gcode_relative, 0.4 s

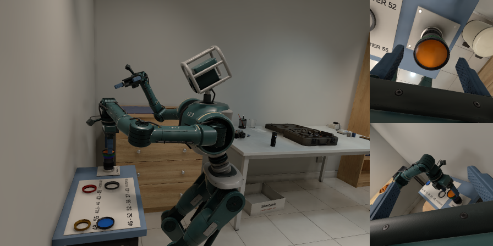R 436 -227 401, 42 90 -14, 81 -44 -39, 110. L 496 34 116, 0 1 -100, 24 -97 -1, 85. Base. Camera 369 1180 524, -19 -95 -23, -98 18 7

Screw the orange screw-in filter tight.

T2 G91 G1 X0.4 Y0.0 Z48.4 A-3.3 B-17.5 C-12.3 S84.6
